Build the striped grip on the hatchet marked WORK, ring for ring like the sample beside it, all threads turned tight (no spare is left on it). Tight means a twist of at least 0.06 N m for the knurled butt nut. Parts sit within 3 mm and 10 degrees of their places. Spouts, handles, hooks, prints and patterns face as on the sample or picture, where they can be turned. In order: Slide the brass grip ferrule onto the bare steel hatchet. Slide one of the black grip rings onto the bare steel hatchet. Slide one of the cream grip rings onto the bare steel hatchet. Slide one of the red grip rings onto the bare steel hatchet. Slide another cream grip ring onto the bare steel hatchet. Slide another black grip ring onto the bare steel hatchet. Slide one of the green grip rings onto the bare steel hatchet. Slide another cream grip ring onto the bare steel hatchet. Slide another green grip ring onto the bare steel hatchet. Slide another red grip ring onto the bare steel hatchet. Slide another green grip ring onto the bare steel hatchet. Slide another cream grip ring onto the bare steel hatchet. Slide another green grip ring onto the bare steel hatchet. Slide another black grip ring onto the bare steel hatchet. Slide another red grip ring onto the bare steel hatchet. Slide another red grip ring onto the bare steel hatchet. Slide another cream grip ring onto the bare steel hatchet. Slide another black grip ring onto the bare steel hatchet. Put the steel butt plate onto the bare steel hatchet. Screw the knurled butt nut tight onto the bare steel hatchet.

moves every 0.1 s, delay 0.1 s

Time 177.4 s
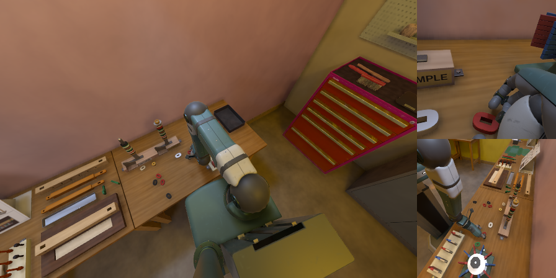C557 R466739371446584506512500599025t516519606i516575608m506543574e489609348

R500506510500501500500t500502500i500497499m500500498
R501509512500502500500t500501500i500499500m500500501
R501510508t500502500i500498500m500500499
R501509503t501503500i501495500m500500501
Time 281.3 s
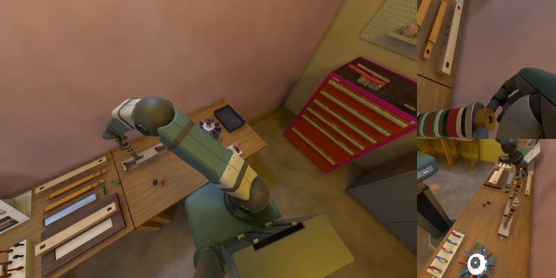C557 R378671360503595531401499512012t517527607i517565608m506544569e468568309

R501501501471543514500
R502501500474541518500m500500497
R501501500478537520500
R501501500482532521500
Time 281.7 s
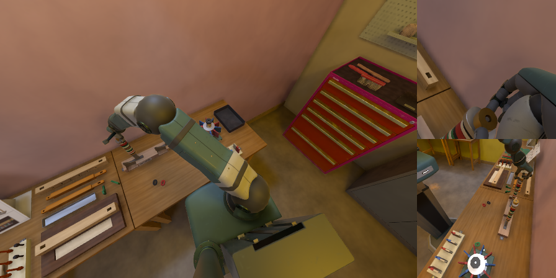C557 R378671359489599489426499567012t517527607i518565608m506544566e469568311

R501501500486525520500t501503498i501495498m500501499
R501501500492515513500t500501499i500498499m500501500
R500501500498504504500t500499500i500501500m500500501
R499500500505492493500t500496501i500503500
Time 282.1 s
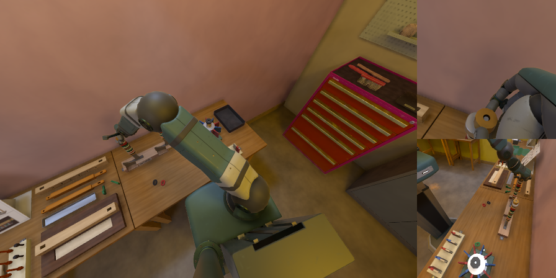C557 R377671358458588479455500589012t517527607i518565608m506544564e470566311

R499500500510481484500t499494500i499505500
R498499500516472480500t499494500i499506500m500499504
R498499500520466479500t500498500m500500506
R499499499524461481500i500501500m500500506
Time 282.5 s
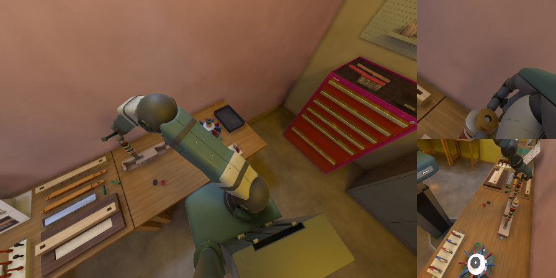C557 R377671358475595482440499580019t516523607i517569608m506544565e469568311

R499499498527458484500t500501500m500500505
R499499498530457488500
R499499498533458492500t501506500i501495500m500500502
R500499498535463497500t501505500
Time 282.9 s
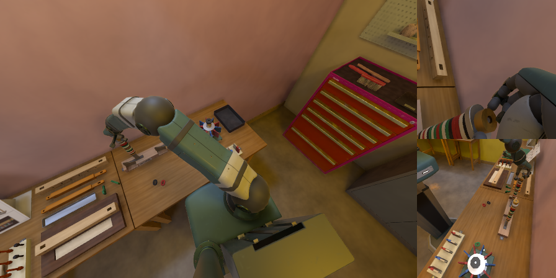C557 R378671359504598519403499526021t516522607i517572608m506543573e468569310

R501500498535468501500i501495500
R501501498533475504500t500497499i501495500
R501500499529482506500i500497500
R501500500518490505500t500500499i500499499
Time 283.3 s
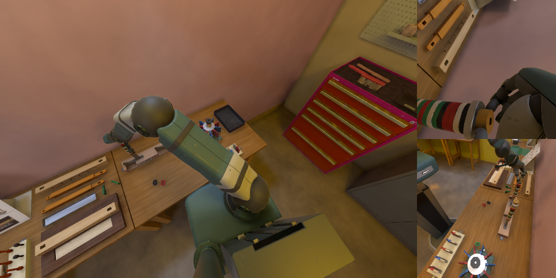C557 R377670360486576563402500478014t517525607i518566608m506543574e468566307

R501500501505497501500t500504499i500497498m500500498
R500500501490506497500t500506498i500495497m500500497
R500500502477513495500t500504499m500500497
R500499502469521495500t500505499i501494498m500500497
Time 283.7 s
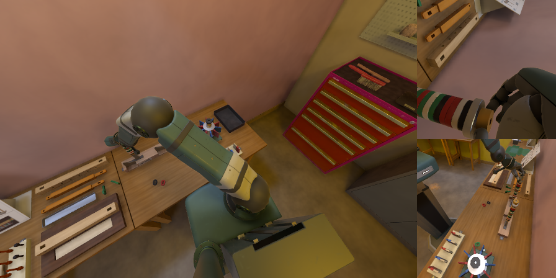C557 R377670361480569569404500473013t517526606i518565607m506543572e468566307

R500499501466528496500m500500497
R500500501464534500500m500500497
R500500501465539505500m500500497
R501500501468543510500
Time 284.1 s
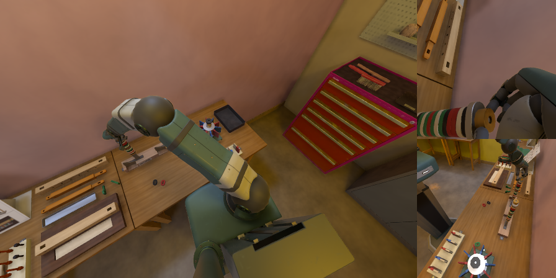C557 R378671360503595531401499511012t517527606i518565607m506543568e468568309

R501500501471543514500m500500497
R501501501475541517500
R501501501478537520500
R502501500482532521500m500501498
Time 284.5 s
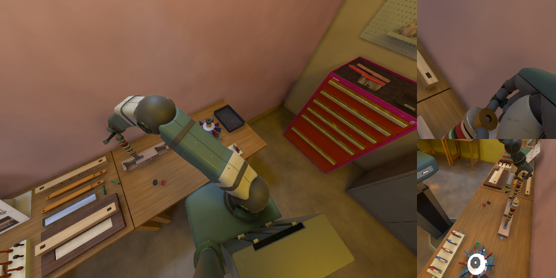C557 R378671359494600493421499562012t516527607i518565608m506544565e469568311

R502501500486525519500
R501501500492514512500
R500501500497505505500
hold
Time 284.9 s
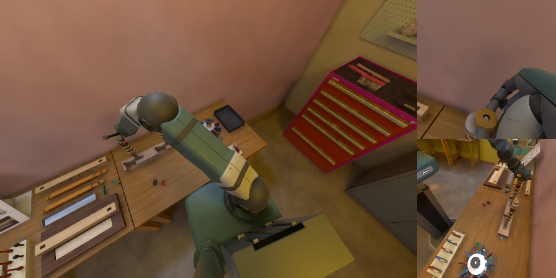C557 R377671358459589479455500589012t517527607i517565608m506544563e470566311

hold
R500500500500500500500t501503498i501495498
R499501500501499500500t500501500i500498500
R499500500505491493500t500499500i500501500
R499500500510481484500t499496501i499503500
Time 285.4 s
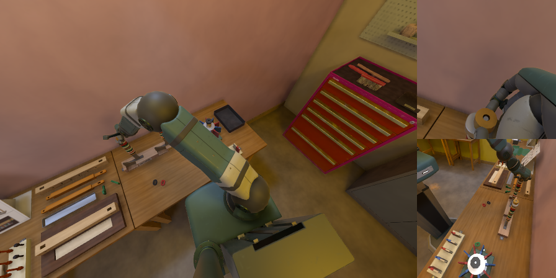C557 R377671358458588479455500589012t517527607i518565608m506545563e470567311

R498500500515472479500t499494500i499505500
R498499500519466479500t499494500i499506500m500499505
R498499499524461482500t500498499m500500506
R499499498527458484500i500501499m500500506
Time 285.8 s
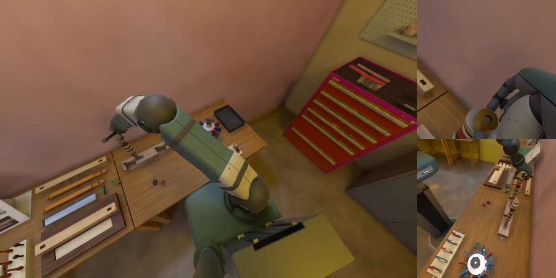C557 R378671359490599489426500567021t516522607i517570608m506544564e469569311

R499499498530457488500m500500506
R499499498533459492500t501505500i501495500m500499506
R500499498535463497500m500500504
R501500498535468501500t501504500i501495500
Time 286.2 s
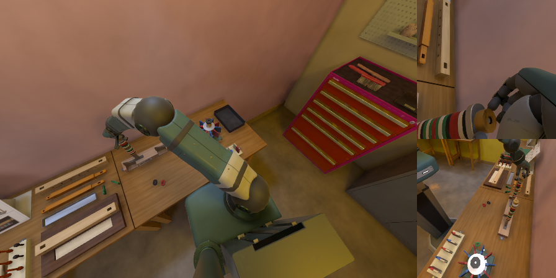C557 R378671360503595532401499511020t516522606i517570607m506543573e468568309

R501500498533475504500i500495500
R501500499529481506500t500502500i500495500
R500500500518490505500t499499499i500499499
R500500500506497502500t499501499i500498498m500500498
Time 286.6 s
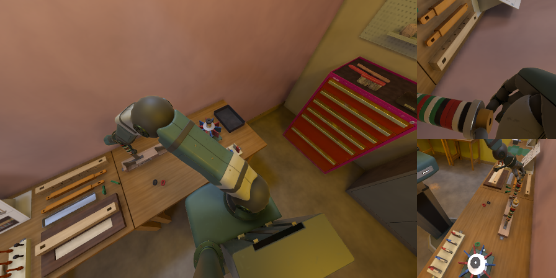C557 R377670360480570569404500473014t517526607i517565608m506544574e468566307

R500500501490505497500t500504498i501496497m500500497
R500500502477513494500i501496498m500500497
R500499502469521495500t501505499i501494499m500500497
R500499502466528497500m500500497
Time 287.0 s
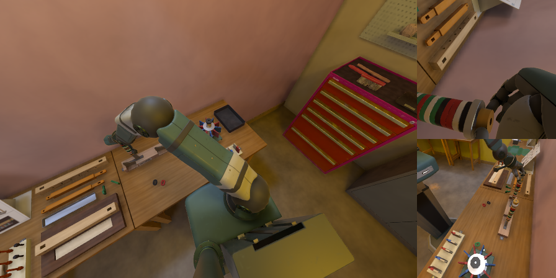C557 R377670361486576563402500478012t517527606i518565607m507544572e468566307

R500500502464534500500t500503499i500495499m500500497
R501500502465539504500t500502499i500497499m500500497
R501501501468542510500t500501499m500500497
R501501501471544514500i501496499m500500497
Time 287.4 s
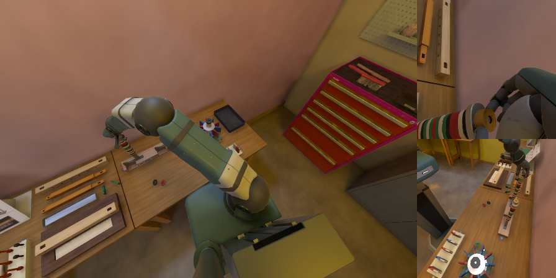C557 R378671360504597525402499519012t517527607i517565608m507544568e468569310

R502501500474541518500t500502499i501495498
R502501500478538520500t500503499m500501498
R502501500482532521500i501494498m500501498
R501501501486525519500i500495498
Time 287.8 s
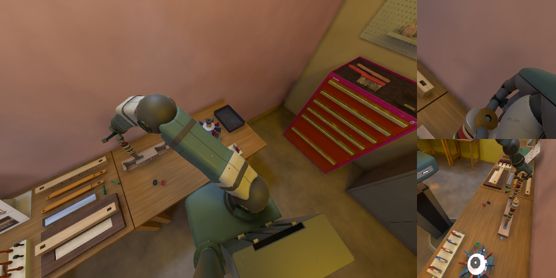C557 R378671358480597484436499576012t517527607i518565608m507544565e469568311

R501500501492515513500t500501499i500498499m500499500
R500500500498504504500t500499500i500501500m500499501
R499500500505492493500t500497500i500503500
R499499500510481484500t500494501i500505500m500500501
